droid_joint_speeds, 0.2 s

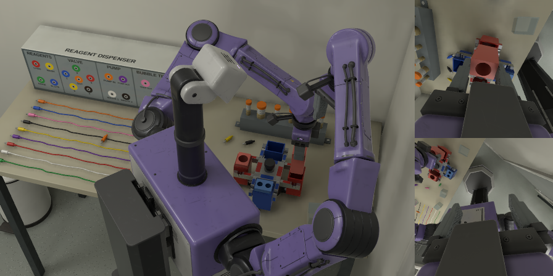R joints 165 30 66 87 32 -148 115, 333 -131 560, 0 0 -100, 0 -100 0, 94. L joints 119 33 68 110 -46 -96 55, 456 98 210, 9 7 -99, -71 -70 -11, 50. Torso joints 749. Base. Camera -307 -727 1414, 33 60 -72, 87 -50 -2

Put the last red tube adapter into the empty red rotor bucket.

[0.00, 0.00, 0.00, 0.00, 0.00, 0.00, 0.00, 0.00, -0.07, -0.01, -0.06, 0.03, -0.14, 0.12, -0.01, 0.58, 0.000, 0.000, 0.000, 0.00]
